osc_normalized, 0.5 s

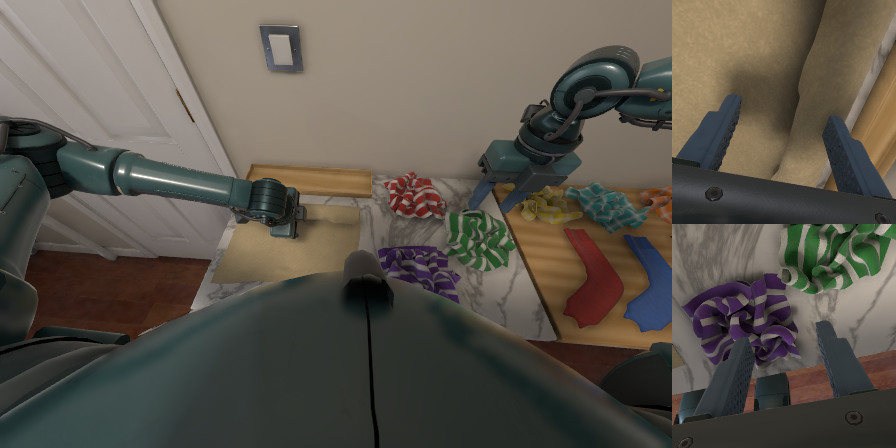R 407 -257 1052, -1 0 -100, 0 -100 0, 49. L 445 150 891, 44 -1 -90, 90 3 44, 64. Base. Head 6 54. Camera 102 7 1376, 58 6 -81, 10 -100 0

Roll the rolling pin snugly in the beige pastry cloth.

[0.000, 0.000, 0.000, 0.000, 0.000, 0.000, 0.11, 0.000, 0.000, 0.065, 0.000, 0.000, 0.000, -0.17, 0.000, 0.000, 0.000, 0.000, 0.000]
